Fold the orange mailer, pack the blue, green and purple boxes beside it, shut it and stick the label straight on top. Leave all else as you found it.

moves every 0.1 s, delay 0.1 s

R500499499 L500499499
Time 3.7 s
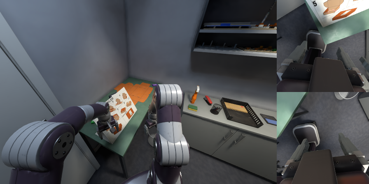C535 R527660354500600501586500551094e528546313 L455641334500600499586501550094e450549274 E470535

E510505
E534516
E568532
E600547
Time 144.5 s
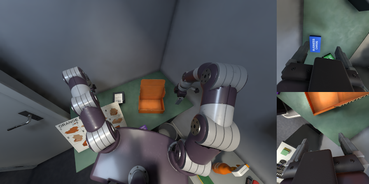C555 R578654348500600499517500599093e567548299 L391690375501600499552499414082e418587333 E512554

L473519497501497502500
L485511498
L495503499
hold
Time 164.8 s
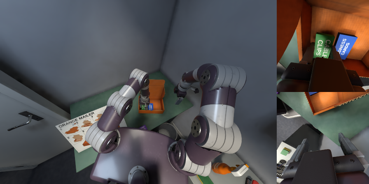C555 R578655348500600499517501599093e566549299 L515710354500600500600500496048e503586334 E512554

L499511499
L499508499
L500504500500499500510
L500500500500499500508
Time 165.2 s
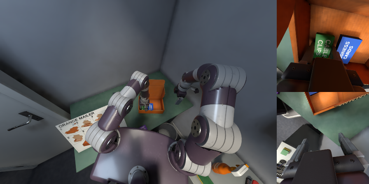C555 R578655348500600499517501599093e566549299 L515714354500600500600500496053e503589335 E512554

hold
hold
L499499499
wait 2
L499487499
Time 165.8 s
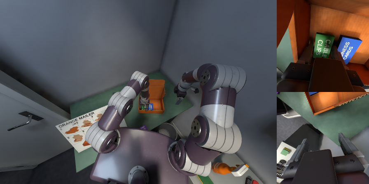C555 R578655348500600499517501599093e566549299 L515714354500600500600500497056e503590335 E512554

R498500498500499500474 L499474499
R488506491500496500500 L500461499
R477513484500493500500 L500455498
R467519478500491500500 L499453496
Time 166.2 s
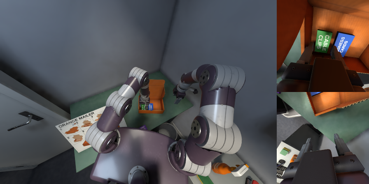C555 R574658345500600499512501599067e564549299 L515700354500600500600500497056e501577332 E512554

R461523475500490500500 L498458494500503500500
R459524474500490500500 L492473493500516501500
R459525473500490500500 L486489493500530501500
R460524473500490501500 L482498494500537500500
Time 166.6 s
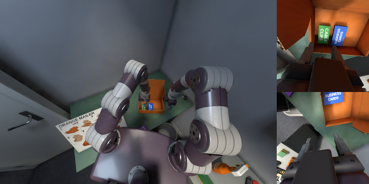C555 R558668335501600499497501600067e556551299 L513688352500600501597500476056e498566328 E512554

R460525473500490501500 L481498495500539498500
R460524473501490501500 L480498496501539497500
R459525473500490501500 L480499499502539495500
R461523474500491501500 L481500503503536493500
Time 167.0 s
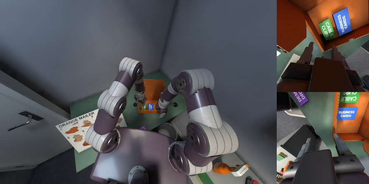C555 R541679324501600500483500599067e545556301 L505688351506600500570496428056e491564330 E512554

R464522475500491501500 L483500505503533491500
R464521474500491501500 L486501507504532489500
R461522472500491501500 L489501509505532487500
R460522471500490501500 L492501511506529486500
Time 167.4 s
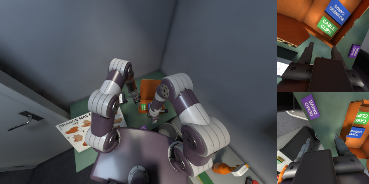C555 R528687315501600500472500596067e536561301 L500688353519598500535493407056e483566330 E512554

R460522471500490501500 L494501511507525484538
R466518475500490500500 L497501511507519485500
R474513481501490500500 L500501511506514487500
R485507489501493500500 L502500507504508491500
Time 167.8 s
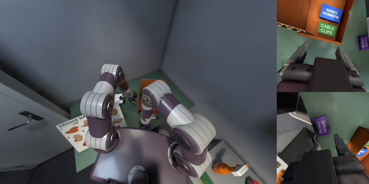C555 R513696304500600499458501591067e520568298 L498689358540592499502498400094e472572330 E512554

R494501497 L501499503502503496500
Re513502484
R500499500e515502484 L501499499
hold
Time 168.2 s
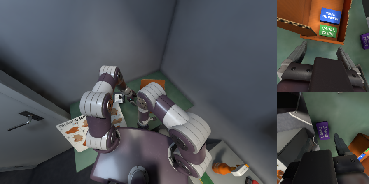C555 R510697303500600500455500589067e515570297 L498689360545589499497500400094e469575331 E512554

Re514503485
Re514503484
Re515503484
Re515503484
Re515503484
Re515503484
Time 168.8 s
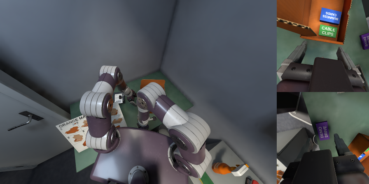C555 R510697303500600500455500589067e515570297 L498689360545589499497500400094e469575331 E512554

Re515503484 L501499498
R501499499e515502484 L502499498
Re515502484
Re515502484
Re515502484
Re515502484
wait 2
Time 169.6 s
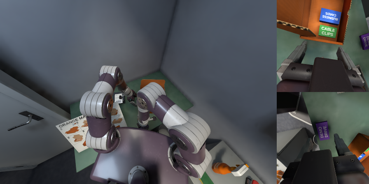C555 R510697303500600500455500589067e515570297 L499689360545589499497500400094e469575330 E512554

R501510500
R501521501
R500526501500501501500
R500526500
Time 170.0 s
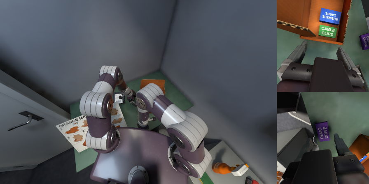C555 R511703303501600500455500589067e513577300 L499689360545589499497500400094e469575331 E512554

R500523499
R501520499
R501513499
R501508499
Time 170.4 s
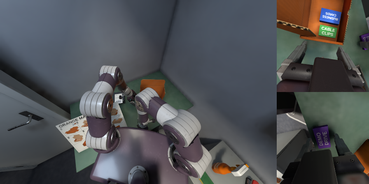C555 R511712303500600500455500589067e512586302 L499689360545589499497500400094e469575330 E512554

R500504499
hold
hold
R501499499500500500470
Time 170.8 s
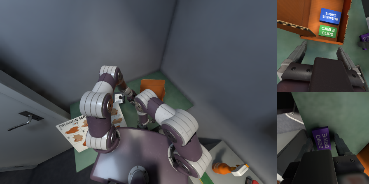C555 R510714303500600500455500589067e512587302 L499689360545589499497500400094e469575330 E512554

hold
hold
R500500499
hold
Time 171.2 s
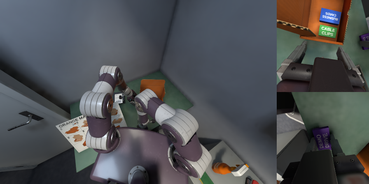C555 R510714303500600500455500589044e512587302 L499689360545589499497500400094e469575330 E512554

R501500499500500500493
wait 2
R501488499
R501475500500502500500
R504466502500511500500
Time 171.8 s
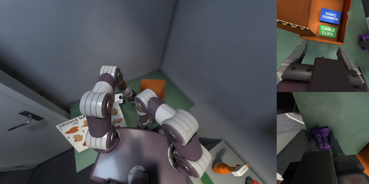C555 R511711303500600500456500590043e513582301 L499689360545589499497500400094e469575330 E512554

R510463506500520500500
R517466512500527500500
R524471518500531499500
R528476522500533499500
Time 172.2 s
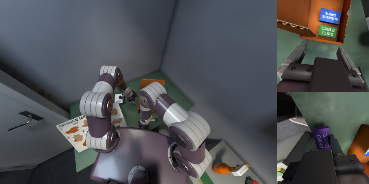C555 R516697307499600501484499599043e522569301 L499689360545589499497500400094e469575331 E512554

R530478523500533500500
R530480523500533500500
R530482524500533500500
R530486527500533499500
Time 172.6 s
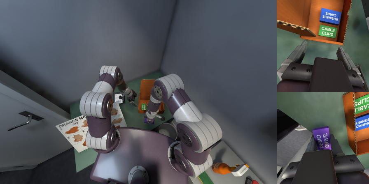C555 R526689316499600500525500597043e532563303 L499689360545589499497500400094e469575330 E512554

R529490532500534499500
R526496535500534499500
R522500537500533499500
R521503538500533499500
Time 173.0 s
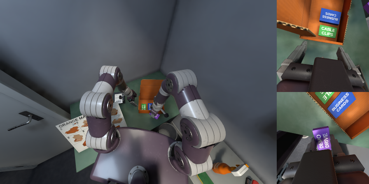C555 R538685330499600499570501571043e544562309 L499689360545589499497500400094e469575330 E512554

R520504538501533499500
R519505538501533499500
R518505537501533499500
R515504531501533500500
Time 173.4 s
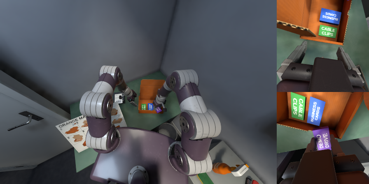C555 R546687346500600499595500532043e550569315 L499689359545589499497500400094e469575330 E512554

R512502523501531500500
R507501512501520500500
hold
R500499499
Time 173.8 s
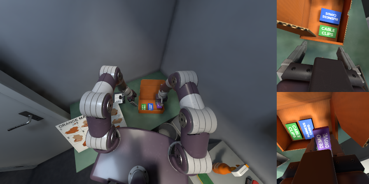C555 R550688354499600500600501497043e552571317 L499689359545589499497500400094e469575330 E512554

hold
R500501499
R500509500
R500517500
